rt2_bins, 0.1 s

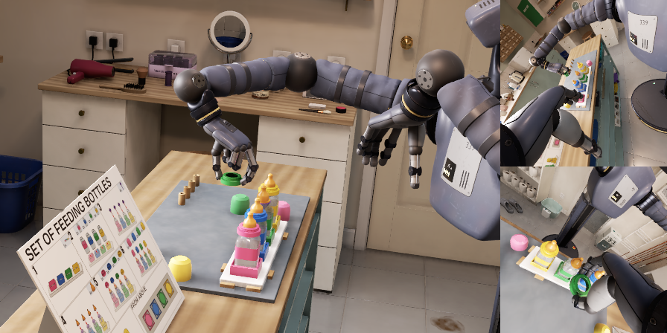R 531 -260 173, 1 0 -100, -85 53 -1, 42, tips 15 18 124, 24 75 125, 6 76 125, -10 41 57, -22 41 51. L 370 200 342, 0 0 -100, -9 100 0, 96, tips 15 12 123, 21 -106 124, 4 -106 125, -13 -107 122, -28 -104 102. Camera 1022 1429 784, -29 -91 -32, -96 28 7

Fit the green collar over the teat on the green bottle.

0 122 130 130 128 129 155 182 128 128 128 128 128 128 128 128 128 128 130 127 127 129 127 128 128 128 128 128 128 0 128 128 128 128 128 128 128 128 128 128 128 128 128 128 128
